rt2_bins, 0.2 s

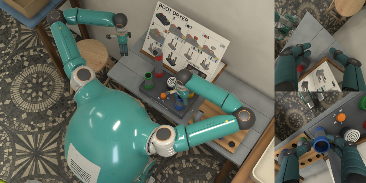R 350 -126 156, 2 3 -100, 48 87 4, 27, tips 0 -22 144, 12 23 145, -12 23 146. L 410 288 152, 0 -1 -100, 76 65 -1, 50, tips 0 34 145, 12 -33 146, -12 -33 147. Base. Camera -291 -485 1701, 31 32 -89, 63 -77 -6

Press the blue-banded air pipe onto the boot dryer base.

0 128 128 126 128 128 128 230 128 128 128 128 128 128 128 128 128 128 128 128 128 128 128 154 128 128 128 128 128 128 128 128 128 128 128 128
